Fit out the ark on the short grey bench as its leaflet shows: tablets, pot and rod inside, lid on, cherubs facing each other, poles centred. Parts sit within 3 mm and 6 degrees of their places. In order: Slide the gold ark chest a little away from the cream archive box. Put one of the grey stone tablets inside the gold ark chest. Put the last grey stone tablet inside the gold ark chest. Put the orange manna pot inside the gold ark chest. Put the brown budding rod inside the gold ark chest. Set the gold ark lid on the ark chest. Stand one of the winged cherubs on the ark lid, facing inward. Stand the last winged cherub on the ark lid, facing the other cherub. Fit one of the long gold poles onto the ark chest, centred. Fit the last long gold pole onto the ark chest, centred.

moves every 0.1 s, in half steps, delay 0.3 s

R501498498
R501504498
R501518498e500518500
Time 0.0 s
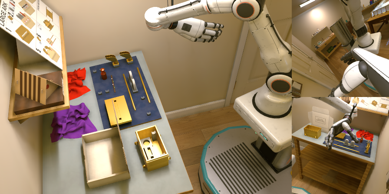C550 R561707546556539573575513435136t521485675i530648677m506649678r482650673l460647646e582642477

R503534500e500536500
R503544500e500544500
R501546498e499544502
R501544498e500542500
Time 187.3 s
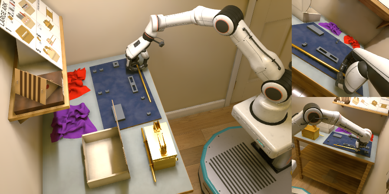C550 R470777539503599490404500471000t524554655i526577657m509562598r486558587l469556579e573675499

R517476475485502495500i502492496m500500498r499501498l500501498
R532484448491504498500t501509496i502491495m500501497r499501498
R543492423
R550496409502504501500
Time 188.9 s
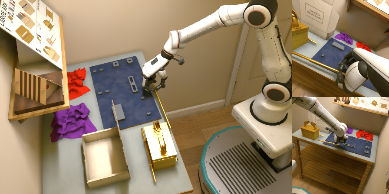C550 R494773493504598482402500479000t525555655i528577657m510564590r486561580l469559573e594649474

hold
hold
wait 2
R500502494501504498500
R498508490503508500500
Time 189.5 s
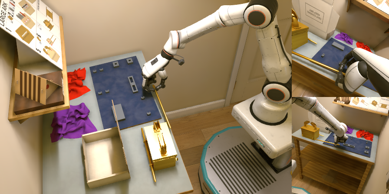C550 R494773493504598482402500479000t525555655i528577657m510564590r486561580l469559573e594649474

R500510484503508500500
R503508481503506500500
R503504481
R504502483
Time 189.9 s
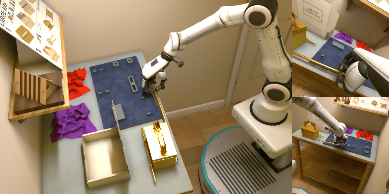C550 R494775492504599483401501483000t525555655i528577657m510564590r486561580l469559573e594649473

R503498487
hold
R503498497
R503498497
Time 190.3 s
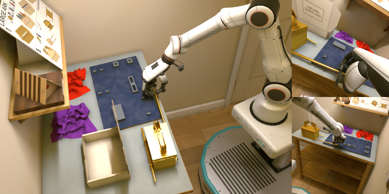C550 R494776488504599484401501484000t525555655i528577657m510564590r486561580l469559573e595648471

hold
hold
hold
R501500496
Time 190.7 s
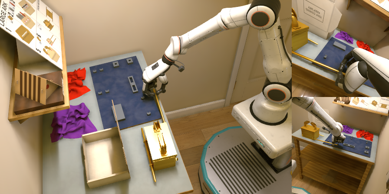C550 R494776488504599484401501484000t525555655i528577657m510564590r486561580l469559573e595648471

R502500491500502500500
R505500488
R504498490
R504498490i501486491m500500499r500501499l500500499
R502500491
R502500494
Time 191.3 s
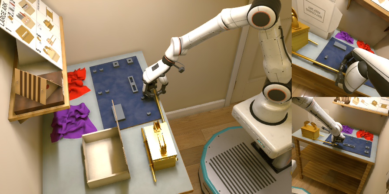C550 R495776486504599484401501485000t525555655i528577657m510564590r486561580l469559573e596647470

hold
hold
R501498498
hold
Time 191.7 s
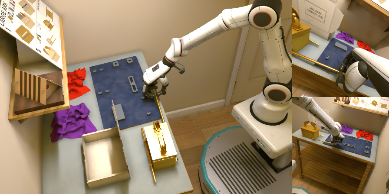C550 R495776485504599484401501485000t524555655i526577657m510564589r486562580l469559572e596647469

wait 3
R501500498
hold
hold
R501498498
hold
hold
R502500491504500501500
R506500481507500501500
R508504470
R510506461
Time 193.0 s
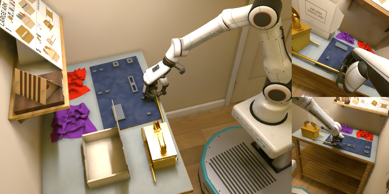C550 R495776484504599485401501485000t524555655i526577657m510564589r486562580l469559572e596647469

R512510455498502499500t503512495
R512510452496500499500
R511510454494500500500
R511510454494500500500
